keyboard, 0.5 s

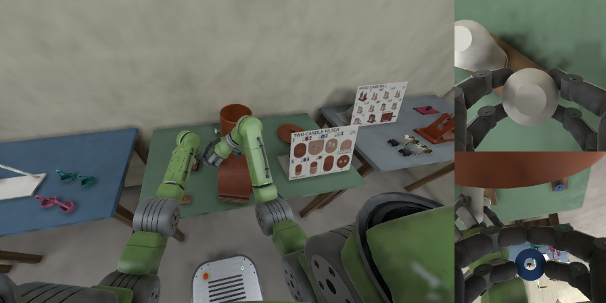R -90 550 413, -67 74 -1, -4 -6 -100, 0, tips 18 -9 130, 18 4 130, -18 20 130, -18 -21 130. L -213 678 541, -21 88 42, 90 0 45, 29, tips 19 22 145, 18 -23 145, -18 -24 146, -18 23 145. Base. Head -10 50. Camera 800, 0 77 64, 100 0 0

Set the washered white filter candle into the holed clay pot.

R> d1 r1 w3 q1 L> d2 r37 w8 i3 e9 j2 x15 thumb -1 0 1 middle 0 0 -1 ring 0 0 -1
